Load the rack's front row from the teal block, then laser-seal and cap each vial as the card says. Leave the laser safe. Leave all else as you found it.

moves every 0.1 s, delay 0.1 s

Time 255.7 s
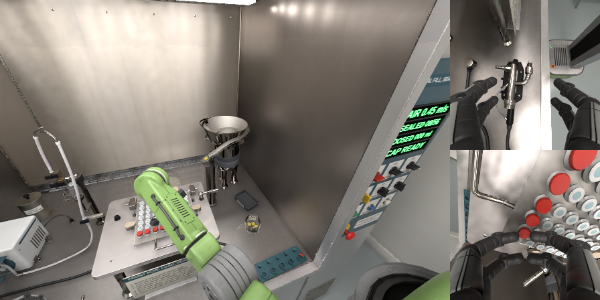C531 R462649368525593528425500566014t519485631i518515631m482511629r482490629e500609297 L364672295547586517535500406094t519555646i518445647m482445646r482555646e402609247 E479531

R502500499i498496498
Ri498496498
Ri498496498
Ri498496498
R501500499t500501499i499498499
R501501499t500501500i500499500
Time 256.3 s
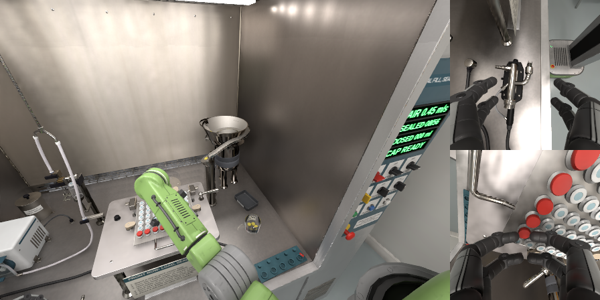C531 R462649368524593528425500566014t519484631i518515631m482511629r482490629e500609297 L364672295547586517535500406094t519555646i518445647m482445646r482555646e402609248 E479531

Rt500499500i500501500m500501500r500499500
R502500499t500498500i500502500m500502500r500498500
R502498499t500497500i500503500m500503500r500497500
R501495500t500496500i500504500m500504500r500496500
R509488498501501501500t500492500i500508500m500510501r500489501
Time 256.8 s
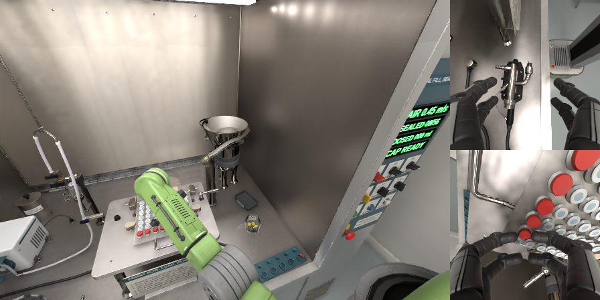C531 R462648368524593528425500566020t519481631i518517631m482513629r482487629e500608297 L364672295547586517535500406094t519555646i518445647m482445646r482555646e402609247 E479531

R523479493501503503500t500488500i500513500m500515501r500485501
R537480489501505505500t500486503i500517505m500519505r500481505
R547489486501506506500t500486509i500515511m500520512r500480512
R552499485501506506500t500485514i500515514m500518515r500482515
R553504486500507506500t500482512i500518511m500519512r500481512
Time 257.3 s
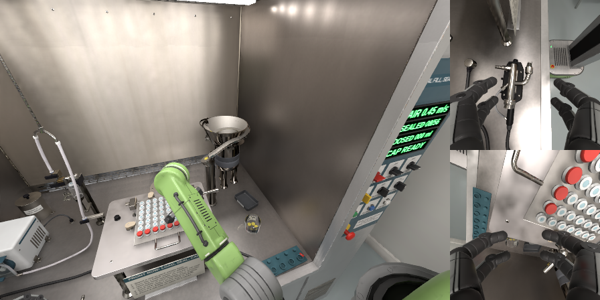C531 R481642362518594529431491571061t519461640i518538641m482539641r482461641e515611288 L364672295547586517535500406094t519555646i518445647m482445646r482555646e402609248 E479531

R552508487499508506500m500513506r500487506e519504489 Le500505501
R551512488498508505500
R550518488498507506500
R549522488497507505500
R547526489496508504500
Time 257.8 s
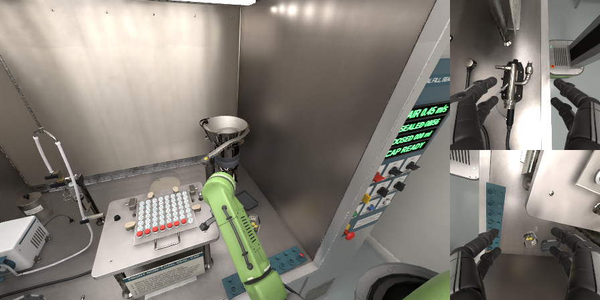C531 R507650356510596525442485580087t519448647i518551647m482551647r482448647e531620276 L363672295547586517535500406094t519555646i518445647m482445646r482555646e402610248 E479531

R544530491495508504500
R540534493494507504500
R537536494493507504500
R536538494493507503500
R534540495493507503500
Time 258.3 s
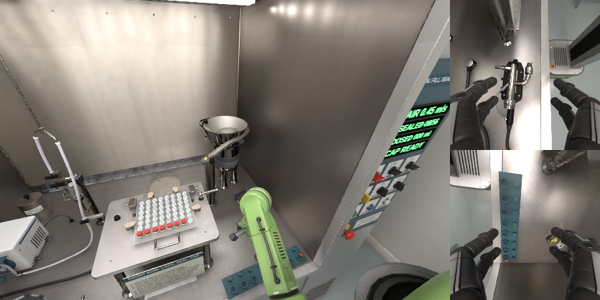C531 R528669351505599512455491589087t519448647i518551647m482552647r482448647e538627270 L363672295547586517535500406094t519555646i518445647m482445646r482555646e401610248 E479531

R533540495493506503500
R532540495493506503500
R526540496494505502500
R516539497497503501500
R508530498499502501500
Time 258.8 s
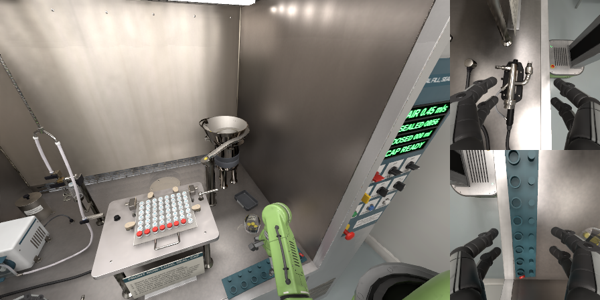C531 R542691349500600500464500593087t519448647i518551647m482552647r482448647e540633272 L363672295547586517535500406094t519555646i518445647m482445646r482555646e401610248 E479531

R503515499
R501504499
hold
hold
hold
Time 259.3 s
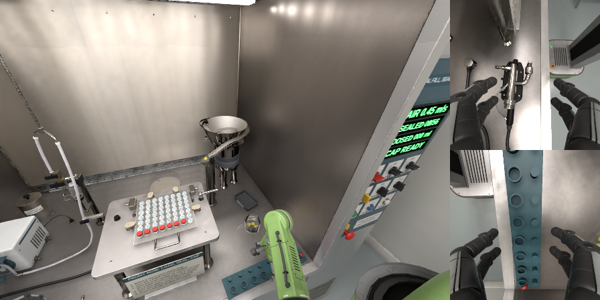C531 R543695349500600500465500594087t519448647i518551647m482552647r482448647e540634272 L363672295547586517535500406094t519555646i518445647m482445646r482555646e401610248 E479531

hold
hold
R500500500
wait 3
R499511499500499500500
R498523499
R498526500
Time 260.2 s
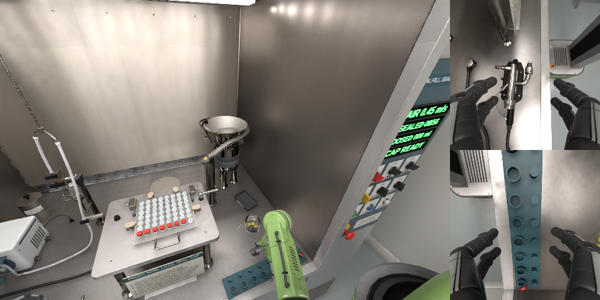C531 R542697349500600500464500593087t519448647i518552647m482552647r482448647e540635272 L363672295547586517535500406094t519555646i518445647m482445646r482555646e401610248 E479531

R500523500
R501515499
R501508499
hold
hold
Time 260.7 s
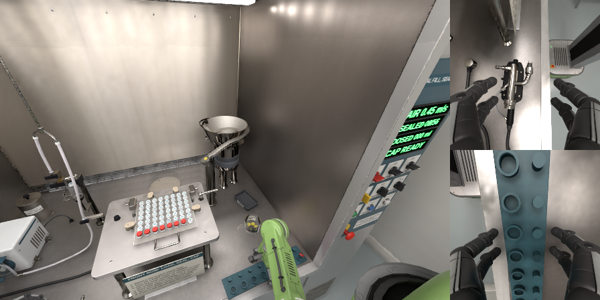C531 R542708349500600500464500593087t519448647i518552647m482551647r482448647e540638272 L363672295547586517535500406094t519555646i518445647m482445646r482555646e401610248 E479531

hold
hold
Rt500507500i500495500m500495500r500505500
Rr500510497
Ri500495500m500495500r500507498
Rt500501500i500495500m500495500r500505498
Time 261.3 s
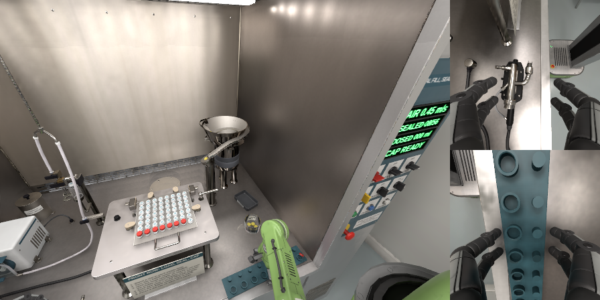C531 R542708349500600500464499593078t519455647i518549646m482549646r482456645e540638272 L363672295547586517535500406094t519555646i518445647m482445646r482555646e401610248 E479531

Ri500494499m500494499r500502499
Rt500501500i500494498m500494498
Ri500496498
Rt500504497
Rt500502500i500494501m500494501r500506500
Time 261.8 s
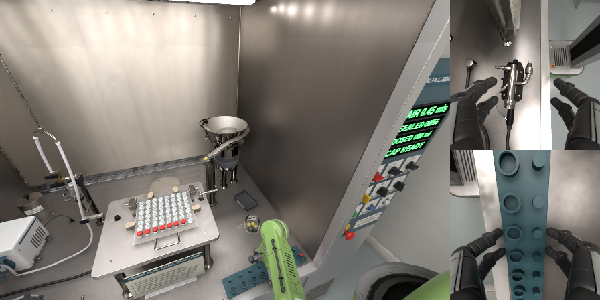C531 R542708349500600500464500593072t519455647i518543645m482543645r482457644e540638272 L363672295547586517535500406094t519555646i518445647m482445646r482555646e401610248 E479531

Rt500505500i500489500m500489500r500511499
Rt500501498i500499499m500499499r500501500
Rt500501500i500499500m500499500r500501500
R499500498t500505500i500494500m500494500r500507500
R495499497t500508500i500488499m500487499r500513498
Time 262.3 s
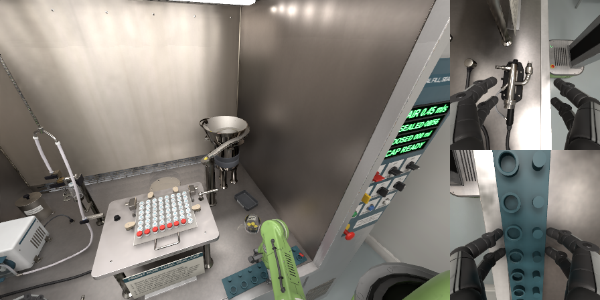C531 R541708349500600500464500593069t519457646i518542645m482543645r482458644e540638272 L363672295547586517535500406094t519555646i518445647m482445646r482555646e401610248 E479531

R491500496t500508500i500487499
R489500495t500509499i500487498m500486498r500513498
R489500495500500500500
R490500495m500487499r500512499
R493500497i500488499
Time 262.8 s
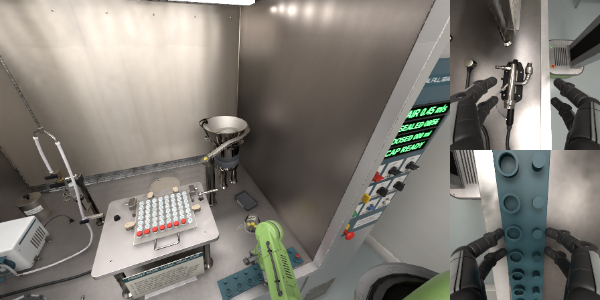C531 R536708347500600500464500593067t519458646i518541645m482541645r482459644e539638270 L363672295547586517535500406094t519555646i518445647m482445646r482555646e401610248 E479531

R497501498
hold
hold
Rt500504500i500494500m500494500r500506500
Rt500499500i500499500m500499500r500500501
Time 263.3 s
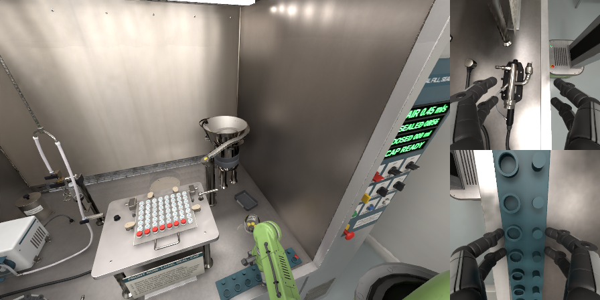C531 R535708347500600500464500593067t519458646i518541645m482541645r482459644e539638270 L363672295547586517535500406094t519555646i518445647m482445646r482555646e401610248 E479531

Rt500499501i500501502m500501502r500499502
Rt500498501i500502502m500501502r500499503
Rt500498501i500502501m500502501r500499502
Rt500498500i500503500m500503500r500498501
R501501499t500495500i500507500m500507500r500494500
Ri500508500m500508500
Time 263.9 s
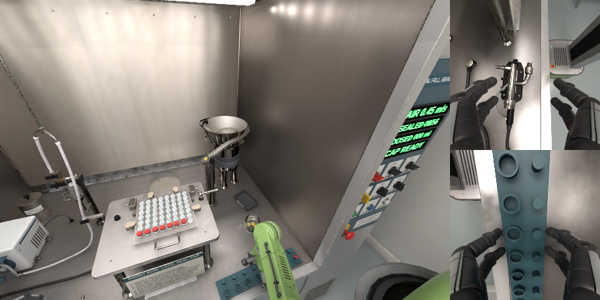C531 R535708347500600501464500593075t519454647i518545646m482545646r482455647e539638270 L363672295547586517535500406094t519555646i518445647m482445646r482555646e401610248 E479531

Ri500508500m500509500
Ri500506500m500507500
Ri500504500
Ri500503500
R501493500
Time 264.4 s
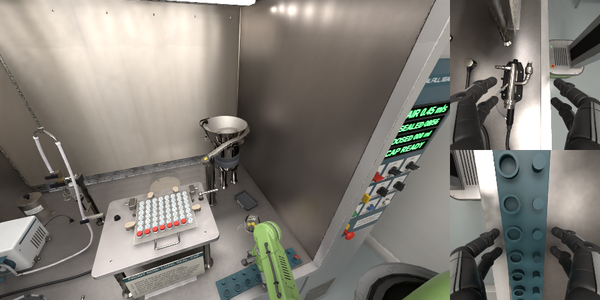C531 R535708347500600501464500593086t519451647i518553647m482553647r482451647e539638270 L363672295547586517535500406094t519555646i518445647m482445646r482555646e401610248 E479531

R501481500i500501500m500500499
R501471500i500498500m500497500
R501468499i500497500
R501475499i500497500
Rm500498500
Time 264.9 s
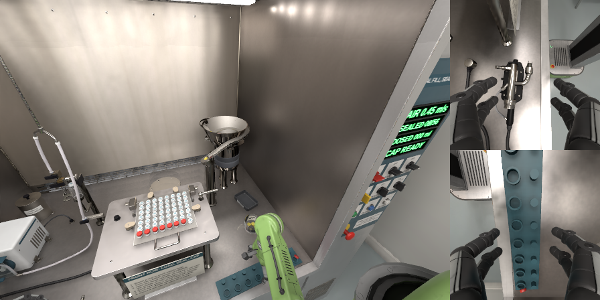C531 R535694347500600501464499593085t519451647i518551646m482551647r482451647e539634269 L363672295547586517535500406094t519555646i518445647m482445646r482555646e401610248 E479531

R501498500
Ri500499500
hold
Rt500504500i500494500m500494500r500505500
Rt500510494i500489494m500489493r500511492
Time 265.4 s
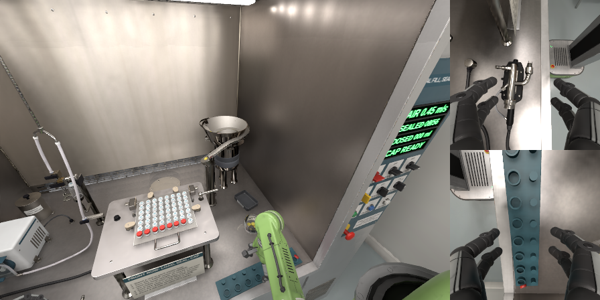C531 R535694347500600500464500593083t519451647i518550646m482549646r482451647e539633269 L363672295547586517535500406094t519555646i518445647m482445646r482555646e401610248 E479531

Rt500511492i500488491m500488491r500512491
Rt500508492i500487486m500487486r500512486
Rt500507491i500488489m500489490r500511490
Rt500510491i500489493m500489493r500511493
Ri500490497m500490497r500510497
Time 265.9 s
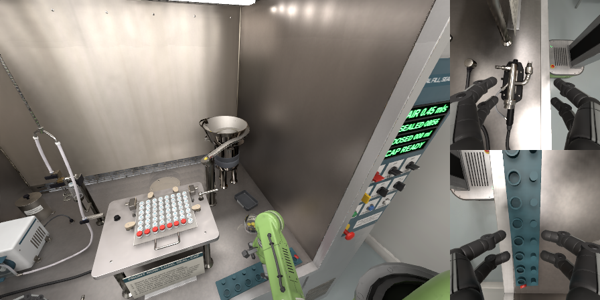C531 R535694347500600500464500593047t519467634i518529632m482529632r482471632e539633269 L363672295547586517535500406094t519555646i518445647m482445646r482555646e401610248 E479531

Rt500506497i500494499m500494499r500506499
Rt500504499i500494500m500495500r500506500
Rt500504500i500496500m500496500r500504500
Rt500506500
Rt500502499i500499499m500498499r500501499
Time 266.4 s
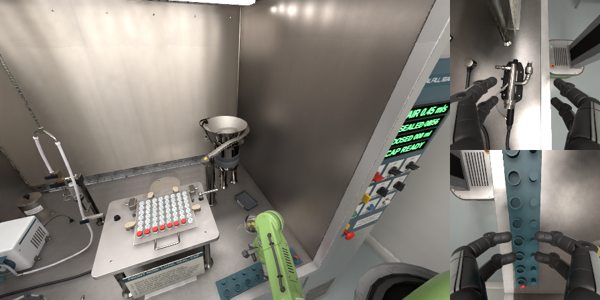C531 R535694347500600500464500593030t519476631i518521631m482521631r482479631e539633270 L363672295547586517535500406094t519555646i518445647m482445646r482555646e401610248 E479531

Rt500504498i500495498m500495498r500505498
Rt500503500i500499500m500499500r500501500
Rt500501500i500497500m500498500r500503500
Rt500501501i500502501m500502501r500498501
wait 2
R516502505498501497500
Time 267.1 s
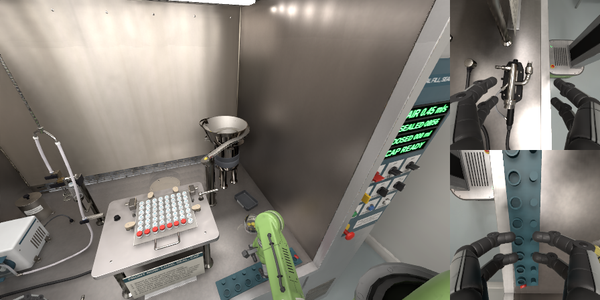C531 R535694347500600500464500593024t519479631i518520630m482520630r482481630e539633269 L363672295547586517535500406094t519555646i518445647m482445646r482555646e401610248 E479531

R531504510496501495500
R536504512496501494500
R536505512496501493500
R536505512496501493500
R536504512496501493500
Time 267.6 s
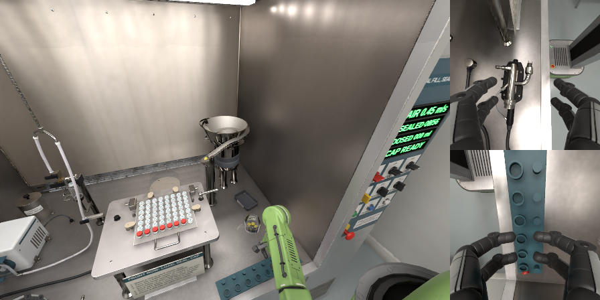C531 R551696352510599493466510594025t519480631i518520631m482520630r482480631e541633281 L363672295547586517535500406094t519555646i518445647m482445646r482555646e401610248 E479531

R536504511497501493500
R536504512497501493500
R535505512496502493500
R536505512496502493500
R536505512497501493500
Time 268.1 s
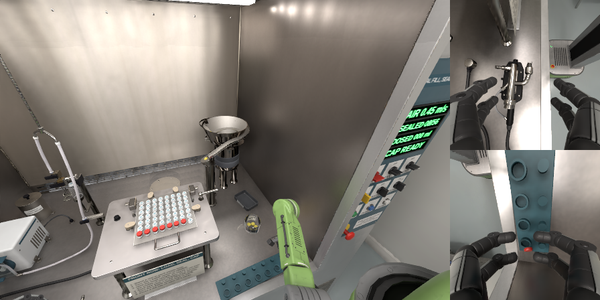C531 R571699358521596484471522593025t519480631i518520631m482520630r482480631e546632294 L363672295547586517535500406094t519555646i518445647m482445646r482555646e401610248 E479531

R533504511497500494500
R520503506498500496500
R507502502
hold
hold
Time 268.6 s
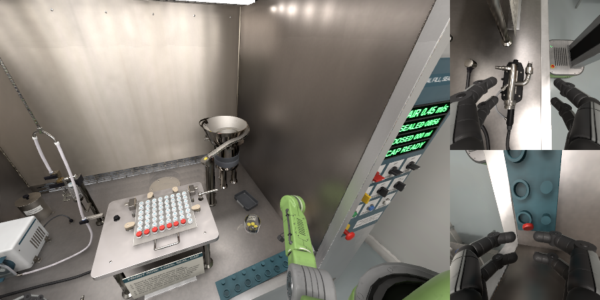C531 R582701362527594479473528592025t519480631i518520631m482520630r482480631e549631300 L363672295547586517535500406094t519555646i518445647m482445646r482555646e401610247 E479531

hold
hold
R501509500
R502517500
R502513499
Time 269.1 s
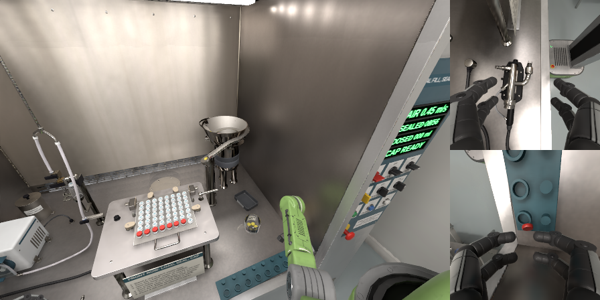C531 R582703362528594480473528592025t519480631i518520631m482520630r482480631e549632300 L363672295547586517535500406094t519555646i518445647m482445646r482555646e401610248 E479531

R501507499501501500500
hold
hold
hold
hold
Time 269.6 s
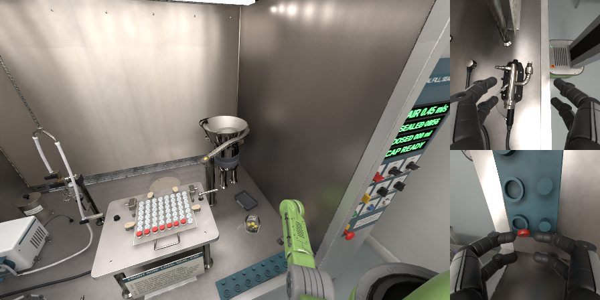C531 R583707362528594480474527593025t519480631i518520631m482520630r482480631e549633301 L363672295547586517535500406094t519555646i518445647m482445646r482555646e401610247 E479531

Rt500504500i500497500m500497500r500503500
Rt500506500i500495500m500495500r500505500
hold
Rt500504500i500495500m500495500r500505500
Rt500498500i500499500m500495500r500505500
Rt500499499i500498499m500499499r500501499
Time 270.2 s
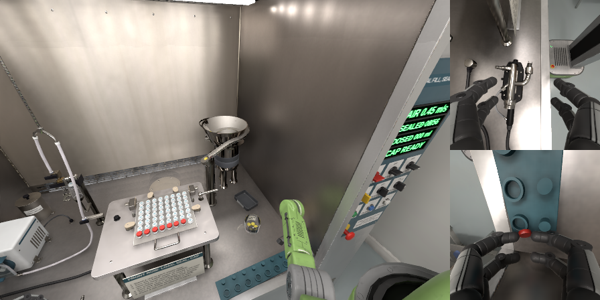C531 R583707362528594480474527593016t519485631i518516631m482515630r482485631e549633301 L363672295547586517535500406094t519555646i518445647m482445646r482555646e401610247 E479531

Rt500501498i500495497m500497498r500503498
Rt500503498
R500499499t500504499i500494498m500496499r500504499
R500496499m500497499r500503499
R500492499
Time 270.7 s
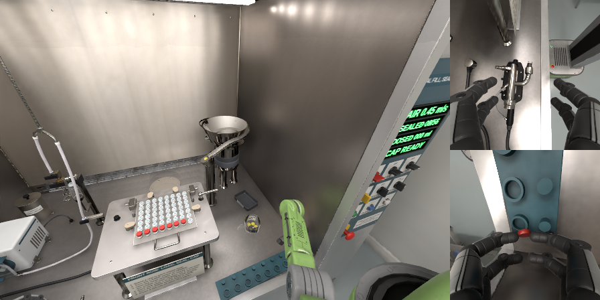C531 R583707362527594480474527593015t519484630i518515630m482510629r482490629e549633300 L363672295547586517535500406094t519555646i518445647m482445646r482555646e401610247 E479531

R501490499t500504498i500494497
R501491499m500499500r500501500
R501494499
hold
hold
